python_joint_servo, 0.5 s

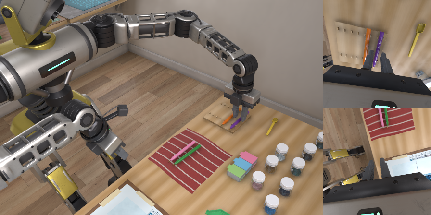R joints 85 37 -88 125 -96 69 6, 341 -21 123, 5 37 -93, 99 -14 0, 18. L joints 80 58 -91 75 87 -79 102, 498 401 35, 0 0 -100, 100 -10 0, 22. Torso joints 328. Base. Camera 828 -339 727, -54 56 -63, 77 64 -9
right.servo_j([1.482, 0.646, -1.537, 2.177, -1.679, 1.208, 0.102])
right.gripper.move(0.018)
left.servo_j([1.391, 1.015, -1.596, 1.308, 1.523, -1.371, 1.775])
left.gripper.move(0.022)
torso.move(0.328)
base.move(0.000, 0.000, 0.000)

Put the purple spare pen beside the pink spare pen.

left.servo_j([1.368, 0.997, -1.600, 1.285, 1.515, -1.352, 1.767])
